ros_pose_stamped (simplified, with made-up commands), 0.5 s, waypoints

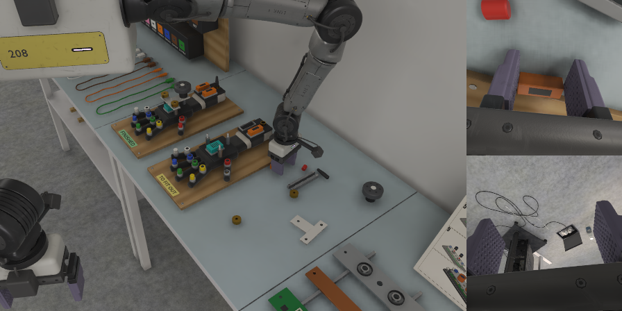R 518 13 336, 0 0 -100, 0 100 0, 94. L -45 524 21, 0 0 -100, 66 -75 0, 48. Base. Camera 936 260 958, -74 8 -67, 12 99 -1
right_pose: {position: {x: 0.5177, y: 0.0130, z: 0.3357}, orientation: {x: 0.000, y: 1.000, z: 0.000, w: 0.000}}
right_gripper: {position: 0.0940}
left_pose: {position: {x: -0.0449, y: 0.5239, z: 0.0211}, orientation: {x: -0.936, y: -0.352, z: -0.001, w: 0.002}}
left_gripper: {position: 0.0477}
base: {forward: 0.0000, left: 0.0000, turn_left: 0.000}

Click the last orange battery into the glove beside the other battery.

left_pose: {position: {x: -0.0417, y: 0.5210, z: 0.0331}, orientation: {x: -0.945, y: -0.328, z: -0.001, w: 0.002}}
left_gripper: {position: 0.0366}
base: {forward: 0.0001, left: 0.0001, turn_left: 0.000}
